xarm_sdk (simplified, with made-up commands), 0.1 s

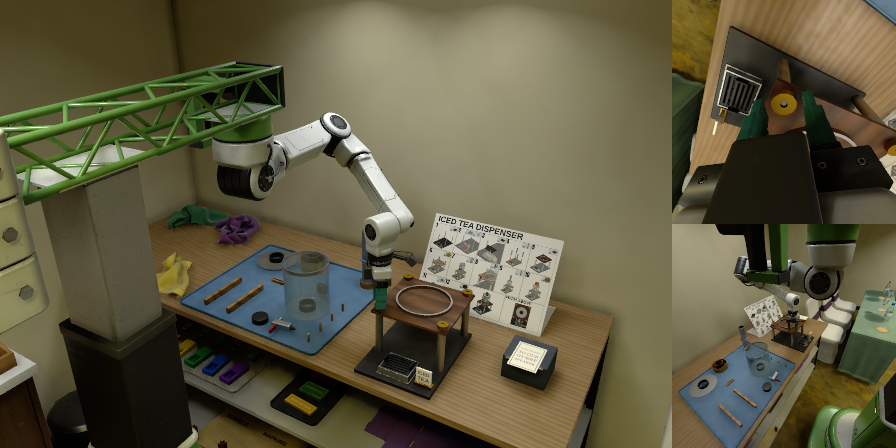R 572 -241 183, 0 0 -100, 82 58 0, 42. Base. Camera -685 -869 1073, 77 47 -42, 51 -86 -2
arm.set_servo_cartesian([571.6, -241.2, 183.1, -179.9, 0.1, 125.4])
arm.set_gripper_position(380)
base.move(0.0, 0.0, 0.0)

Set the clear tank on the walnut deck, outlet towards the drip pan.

arm.set_servo_cartesian([580.1, -206.6, 199.7, -179.9, 0.1, 128.9])
arm.set_gripper_position(190)
